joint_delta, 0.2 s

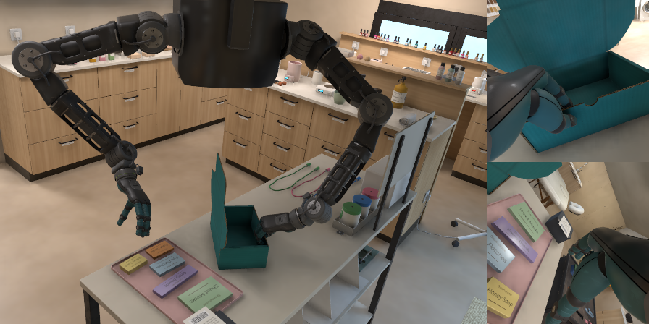R joints -6 79 -69 123 -57 -48 88, 277 -322 1023, 39 -26 -88, 81 56 20, 96, tips 15 -12 123, 21 106 124, 4 106 125, -13 107 122. L joints 58 34 -125 81 -25 35 77, 265 100 932, -38 -15 -91, 9 98 -19, 0, tips 15 -40 124, 21 -53 125, 4 -53 125, -13 -53 122. Torso joints 661. Base. Camera 1311 -389 1770, -84 31 -45, 30 95 11

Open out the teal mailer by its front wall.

Rt500500500i500500500m500500500r500500500 L500500500500500500500500t503473487i499514493m501508496r501505498 B500500500
